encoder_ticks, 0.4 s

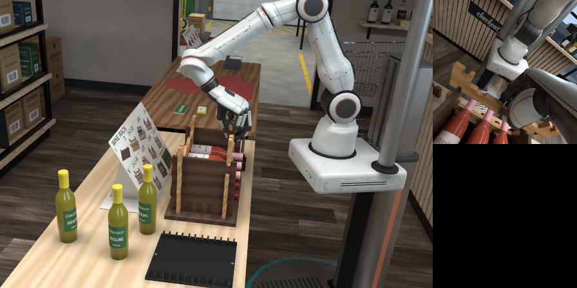R joints 8 20 106 -33 115 150, 418 -57 270, -6 -1 -100, -95 30 5, 5, tips 20 53 176, 32 79 178, 6 80 178, -15 61 79, -31 59 72. Torso joints 584. Base. Camera 796 1380 897, -20 -89 -41, -98 19 6
2143,2272,3259,1671,3351,3760,5,20,53,176,32,79,178,6,80,178,-15,61,79,-31,59,72,584,0,0,2048

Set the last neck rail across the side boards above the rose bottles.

2141,2298,3267,1691,3301,3784,0,25,92,158,29,58,169,7,61,167,-15,62,79,-31,59,72,584,0,0,2048
